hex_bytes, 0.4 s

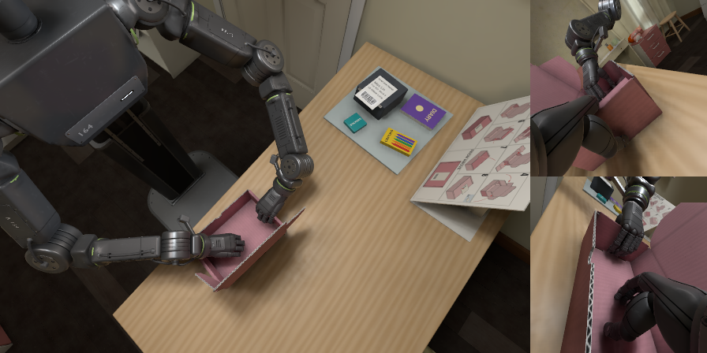R -180 874 119, 1 100 0, 99 -1 15, 37, tips 12 15 104, 18 65 105, 4 65 105, -10 64 102, -23 66 92. L -69 870 216, -10 99 -14, 71 17 68, 4, tips 13 -31 103, 18 -47 104, 4 -48 104, -10 -51 101, -24 -53 92. Base. Camera 1669, -8 93 35, 100 8 0

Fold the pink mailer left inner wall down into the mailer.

8008008008008008009408117FE8078057EF7FD7FC7F37FC80080080080080080080080883C800800800FEE80281F80F7FD7EC8048007F37FB800800800800800800800800800
